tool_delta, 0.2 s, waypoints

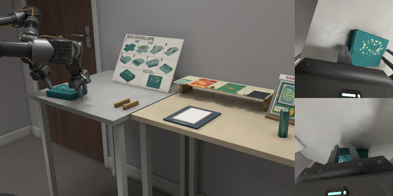R -350 547 1701, 7 89 44, -50 41 -76, 30. L -548 544 1807, 41 90 14, 83 -31 -46, 0. Base. Camera 576, -1 33 95, 100 3 0

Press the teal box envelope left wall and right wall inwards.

R490502503500500500500 L499510502500500500500 B500500499
